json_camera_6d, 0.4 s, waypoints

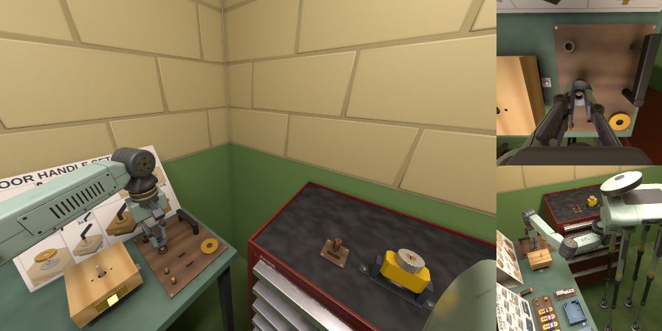R -276 214 505, 0 91 42, 66 -32 68, 16. Base. Camera 475, 0 -91 -42
{"arm": {"position": [-0.276, 0.214, 0.505], "rotation": [-0.753, -0.277, 0.598, 0.658, -0.319, 0.682], "gripper": 0.016}, "base": [0.000, 0.000, 0.000]}

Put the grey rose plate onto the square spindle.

{"arm": {"position": [-0.296, 0.168, 0.462], "rotation": [-0.759, -0.277, 0.589, 0.651, -0.323, 0.687], "gripper": 0.000}, "base": [0.000, 0.000, 0.000]}
